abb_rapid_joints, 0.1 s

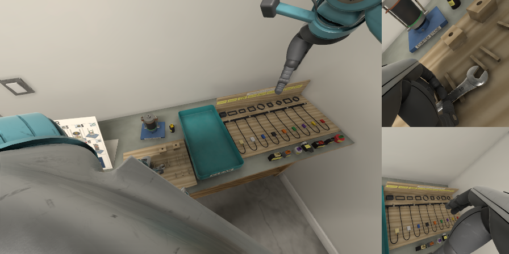R joints 90 5 -63 94 51 -112 73, 458 22 577, 0 0 -100, 100 0 0, 96, tips 15 -12 123, 21 106 124, 4 106 125. L joints -29 15 2 93 -13 -47 64, 203 381 10, -9 -11 -99, -65 -75 14, 1, tips 18 -34 106, 19 -56 107, 7 -43 65. Torso joints 592. Base. Camera 75 41 781, 51 33 -79, 55 -84 0
T_ROB_R: MoveAbsJ [89.8,4.7,-62.5,94.5,51.4,-111.6,72.7], vmax, fine, tool0;
T_ROB_R: g_MoveTo 96.0;
T_ROB_R: Set_thumb [15.0,-12.0,123.1];
T_ROB_R: Set_index [21.2,105.6,124.3];
T_ROB_R: Set_middle [4.0,106.3,125.3];
T_ROB_L: MoveAbsJ [-29.2,14.8,2.5,92.9,-13.2,-46.7,64.1], vmax, fine, tool0;
T_ROB_L: g_MoveTo 0.6;
T_ROB_L: Set_thumb [18.1,-34.3,105.9];
T_ROB_L: Set_index [18.7,-56.4,106.6];
T_ROB_L: Set_middle [6.6,-43.5,64.6];
Set_torso [591.5];
Set_base [0.0,0.0,0.0];

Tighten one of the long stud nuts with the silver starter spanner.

T_ROB_L: MoveAbsJ [-29.6,14.8,2.8,93.8,-13.1,-47.4,64.1], vmax, fine, tool0;
T_ROB_L: g_MoveTo 0.0;
T_ROB_L: Set_thumb [18.9,-41.2,101.9];
T_ROB_L: Set_index [19.6,-50.8,104.0];
T_ROB_L: Set_middle [6.6,-44.5,62.6];
